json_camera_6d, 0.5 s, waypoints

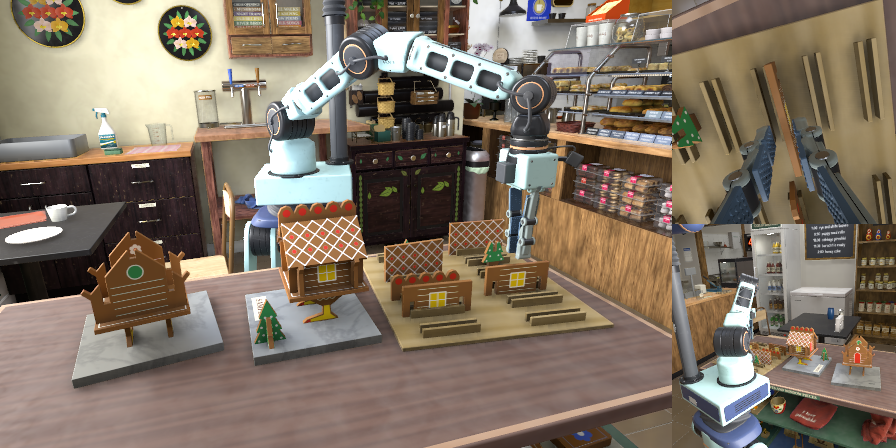R 354 41 850, 4 95 32, 15 31 -94, 22. Base. Camera 427, -4 -95 -31
{"arm": {"position": [0.354, 0.041, 0.850], "rotation": [0.987, -0.086, 0.135, 0.155, 0.306, -0.939], "gripper": 0.022}, "base": [0.000, 0.000, 0.000]}

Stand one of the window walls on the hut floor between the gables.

{"arm": {"position": [0.356, 0.082, 0.862], "rotation": [0.988, -0.085, 0.127, 0.147, 0.305, -0.941], "gripper": 0.022}, "base": [0.000, 0.000, 0.000]}
